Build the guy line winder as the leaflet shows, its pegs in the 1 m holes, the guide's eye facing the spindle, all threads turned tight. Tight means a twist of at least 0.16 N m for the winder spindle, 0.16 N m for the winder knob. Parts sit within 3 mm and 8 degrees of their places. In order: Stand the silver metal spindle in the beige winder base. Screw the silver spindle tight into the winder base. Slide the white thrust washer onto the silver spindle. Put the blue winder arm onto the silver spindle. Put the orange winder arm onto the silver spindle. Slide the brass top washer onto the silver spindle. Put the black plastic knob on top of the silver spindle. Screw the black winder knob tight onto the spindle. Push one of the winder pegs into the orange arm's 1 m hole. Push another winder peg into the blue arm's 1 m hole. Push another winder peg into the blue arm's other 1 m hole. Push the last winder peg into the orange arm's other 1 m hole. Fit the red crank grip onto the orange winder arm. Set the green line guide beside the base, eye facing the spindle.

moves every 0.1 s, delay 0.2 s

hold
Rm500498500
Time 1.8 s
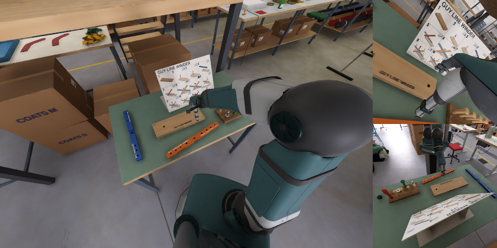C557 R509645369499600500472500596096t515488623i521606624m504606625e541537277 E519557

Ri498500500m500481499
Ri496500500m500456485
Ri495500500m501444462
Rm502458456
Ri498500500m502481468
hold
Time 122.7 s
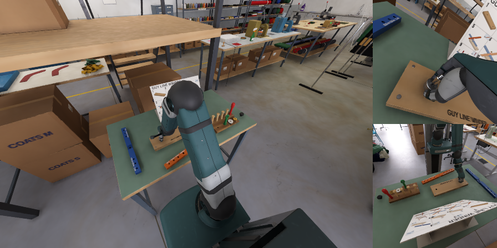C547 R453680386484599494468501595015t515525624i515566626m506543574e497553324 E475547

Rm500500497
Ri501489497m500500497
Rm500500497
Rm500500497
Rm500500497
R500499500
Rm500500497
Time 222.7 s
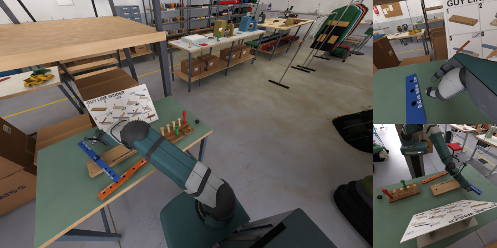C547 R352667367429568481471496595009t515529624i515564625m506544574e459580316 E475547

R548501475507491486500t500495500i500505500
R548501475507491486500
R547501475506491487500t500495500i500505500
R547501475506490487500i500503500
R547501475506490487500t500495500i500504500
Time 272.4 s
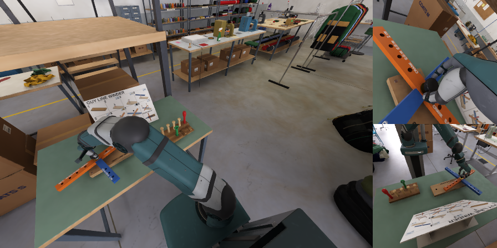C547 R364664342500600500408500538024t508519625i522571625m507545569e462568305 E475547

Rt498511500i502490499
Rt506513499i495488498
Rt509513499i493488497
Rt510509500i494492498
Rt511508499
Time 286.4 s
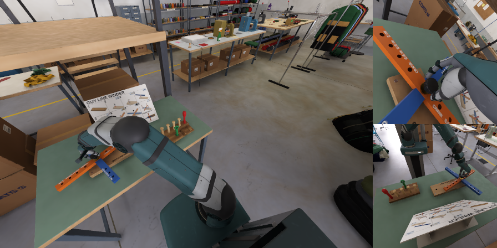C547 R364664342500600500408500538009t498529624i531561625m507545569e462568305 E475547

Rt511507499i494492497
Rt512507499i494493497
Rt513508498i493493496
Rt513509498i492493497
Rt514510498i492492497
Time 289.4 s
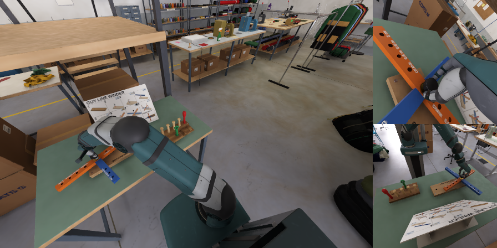C547 R364664342500600500408500538019t516522625i515567625m507545569e462568305 E475547

Rt496498500i504503500
Rt487501500i511500500
Rt482505500i517495500
Rt483508500i515493500
Rt492509500i507491499
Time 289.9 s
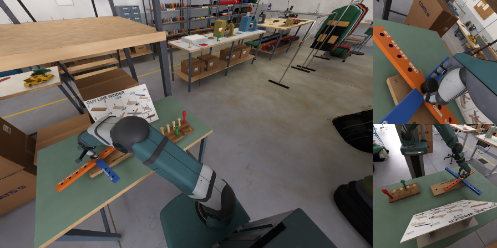C547 R364664342500600500408500538022t506520624i525570625m507545569e462568305 E475547

Rt502511500i499489498
Rt509513499i494488497
Rt511509500i494491498
R500500500i494492498
Rt511507499i494492497
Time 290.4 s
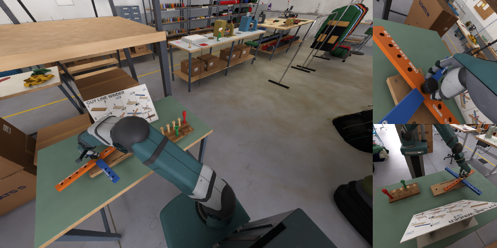C547 R364664342500600500408500538009t499529624i531561625m507545569e462568305 E475547

Rt512508499i493493497
Rt513508498i492493497
Rt514509498i492493497
Rt513511497i492491497
Rt512512497i493490497
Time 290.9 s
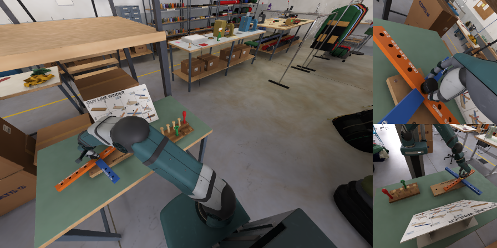C547 R364664342500600500408500538016t506524625i523565625m507545569e462568305 E475547

Rt511513497
Rt506501500i497501500
Rt504498500i499504500
Rt502497500i499505500
Rt499497500i501504500
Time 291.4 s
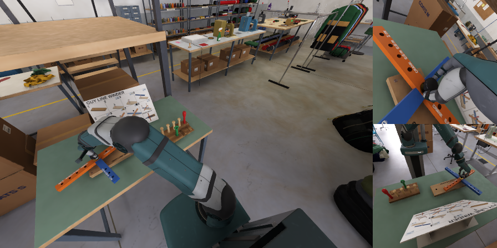C547 R364664342500600500408500538021t516521625i515568625m507545569e462568305 E475547

Rt491499500i508501500
Rt484503500i515497500
Rt482507500i517493500
Rt488509499i511492499
Rt498511499i502490498
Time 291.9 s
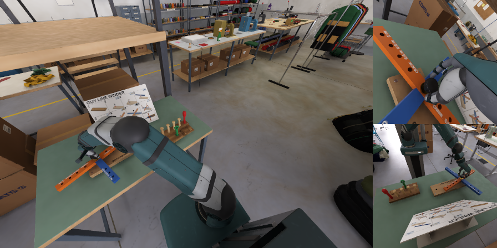C547 R364664342500600500408500538021t502521625i529569625m507545569e462568305 E475547

Rt506513499i495488498
Rt509513499i493488497
Rt510508500i494492498
Rt511508499
Rt512507499i493493497
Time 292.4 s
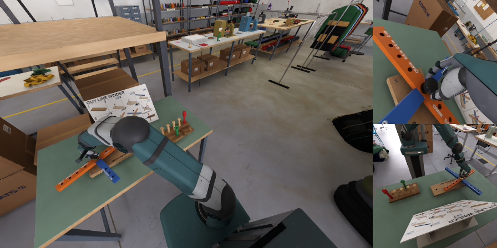C547 R364664342500600500408500538009t499529624i530561625m507545569e462568305 E475547

Rt513508499i493493497
Rt514509498i492493497
Rt514510498i492492497
Rt513511497i492491497
Rt512513497
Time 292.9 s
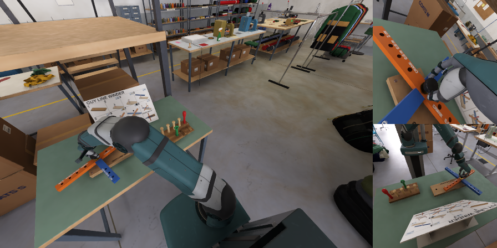C547 R364664342500600500408500538017t508523625i522566625m507545569e462568305 E475547

hold
Rt504500499i498502500
Rt503497499i499505500
Rt501496500i499505500
Rt494498500i505503500
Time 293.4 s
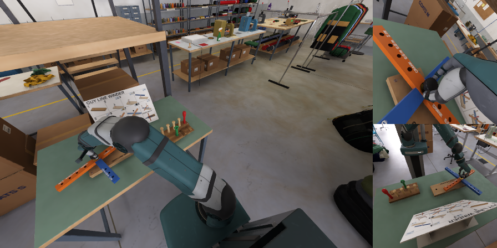C547 R364664342500600500408500538021t516521624i515569625m507545569e462568305 E475547

Rt486501500i512499500
Rt482506500i517494500
Rt486509500i514492500
Rt494510500i506491499
Rt504512499i498489498
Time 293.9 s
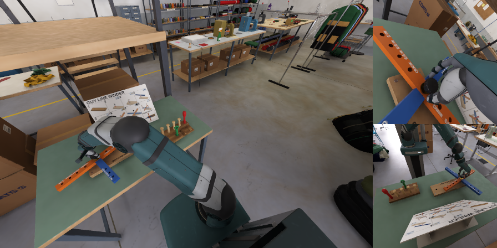C547 R364664342500600500408500538018t499523625i531567625m507545569e462568305 E475547

Rt508513499i493488497
Rt511509500
Ri494492498
Rt512508499i494492497
Rt512508499i493493497
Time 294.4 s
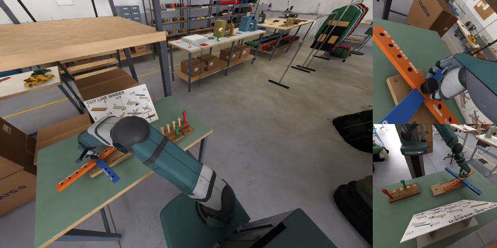C547 R364664342500600500408500538010t500528625i530561625m507545569e462568305 E475547

Rt513508498i492492497
Rt514510497i492492496
Rt513511497i492491497
Rt512512497i493490497
Rt510513497
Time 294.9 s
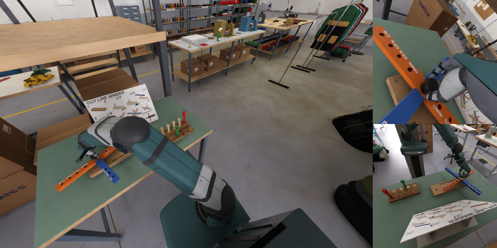C547 R364664342500600500408500538018t509523625i520566625m507545569e462568305 E475547

Rt505500500i497501500
Rt503497500i499504500
Rt502496500i499505500
R500500500t498498500i503504500
Rt489500500i510501500
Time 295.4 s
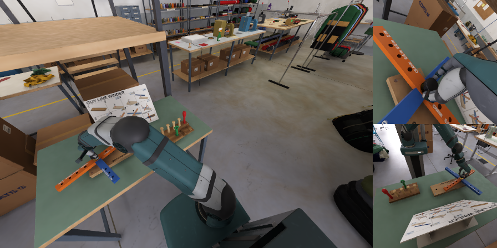C547 R364664342500600500408500538023t517520625i514570625m507545569e462568305 E475547

Rt483504500i516496500
Rt482508499i516492499
Rt490509499i509491499
Rt500511500i500490499
Rt507513500i494488498
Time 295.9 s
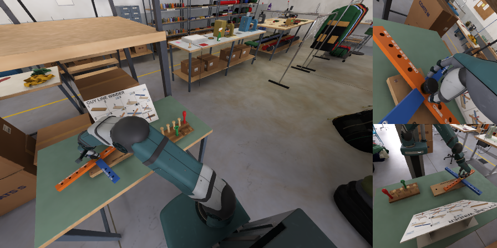C547 R364664342500600500408500538015t497525624i533565625m507545569e462568305 E475547

Rt509512499i493489497
Rt510508500i494492498
Rt511507499i494492497
Rt512507499i493493497
Rt513508498i493493496
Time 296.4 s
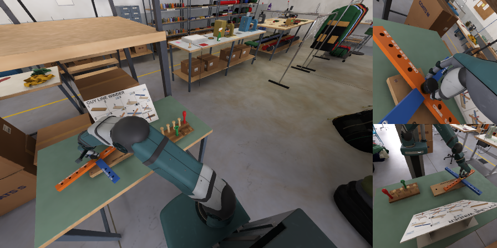C547 R364664342500600500408500538010t500528625i529562625m507545569e462568305 E475547

Rt513509498i492492497
Rt514510498i493491497
Rt513512497i493490497
Rt511513497
Rt509514497i498489497
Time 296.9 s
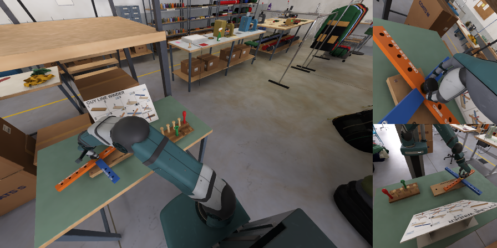C547 R364664342500600500408500538018t511522625i519566625m507545569e462568305 E475547

Rt504499499i498503500
Rt503496499i499506500
Rt500496500i500505500
Rt493498500i507502500
Rt485503500i514498500
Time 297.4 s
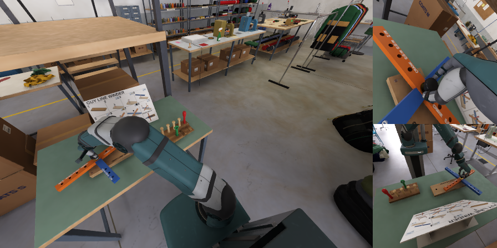C547 R364664342500600500408500538024t517519624i515571625m507545569e462568305 E475547

Rt482507500i517494500
Rt487509500i512492500
Rt496510500i503491499
Rt505512500i496488498
Rt509513499i493487497
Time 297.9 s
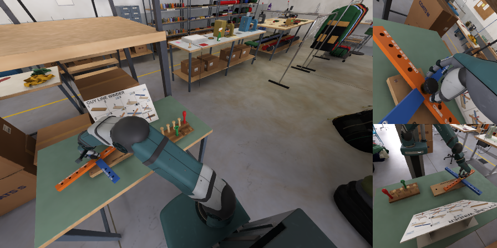C547 R364664342500600500408500538013t497526625i533564625m507545569e462568305 E475547

Rt510509500i494491498
Rt510508499i494492497
Rt512507499i494493497
Rt512507498i493493496
Rt513509498i492493497
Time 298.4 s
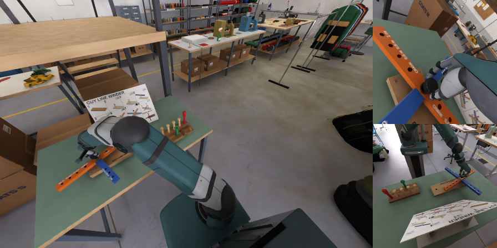C547 R364664342500600500408500538011t501527625i529562625m507545569e462568305 E475547

Rt514510498i492492497
Rt514511497i493491497
Rt512512497i494490497
Rt510513497
Rt505500500i498502500
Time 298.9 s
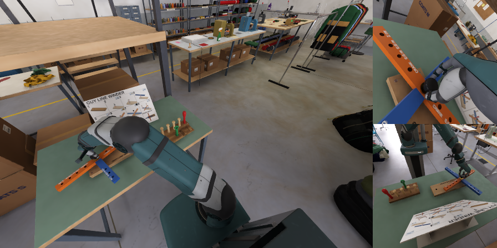C547 R364664342500600500408500538018t512522625i517566625m507545569e462568305 E475547

Rt503497499i499505500
Rt502496499
R500500500t496498500i504503500
Rt487501500i511500500
Rt482505500i517495500
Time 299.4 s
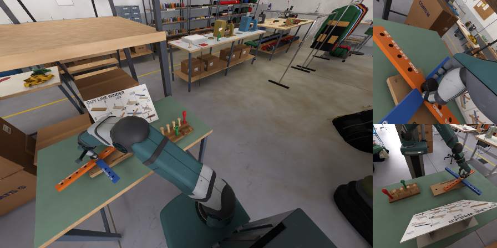C547 R364664342500600500408500538024t516519624i515571625m507545569e462568305 E475547

Rt483508500i515493500
Rt492509500i507491499
Rt502512500i498489499
Rt509513499i494488497
Rt511509500i494491498
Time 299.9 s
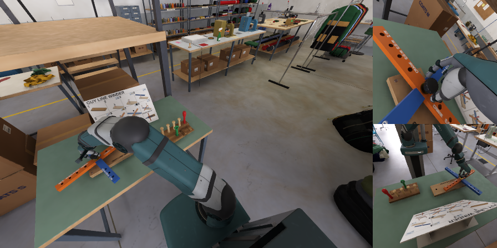C547 R364664342500600500408500538010t497528624i532562624m507545569e462568305 E475547

hold
Rt511507499i494492497
Rt512507499i493492497
Rt513508498i492493496
Rt514509498i492492497
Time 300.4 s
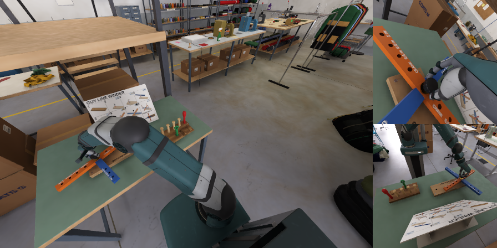C547 R364664342500600500408500538012t501526624i528562625m507545569e462568305 E475547

Rt514510498i492491497
Rt513512497i493490497
Rt511513497
Rt506501499i497501500
Rt504498499i499504500
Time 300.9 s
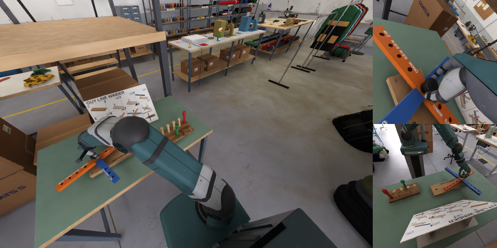C547 R364665342500600500408500538019t514522625i516567625m507545569e462568305 E475547

Rt503497500i499505500
Rt499497500i501504500
Rt491499500i508501500
Rt484503500i515497500
Rt482507500i517493500
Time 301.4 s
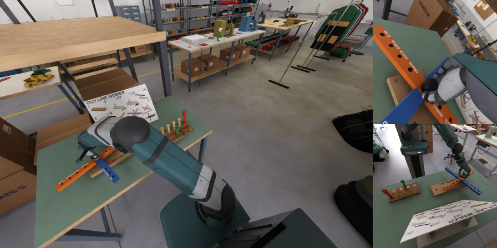C547 R364664342500600500408500538025t514518624i517572625m507545569e462568305 E475547

Rt488509500i511492500
Rt498511500i502490499
Rt506513499i495488497
Rt509513499i493488497
Rt510508500i494491498
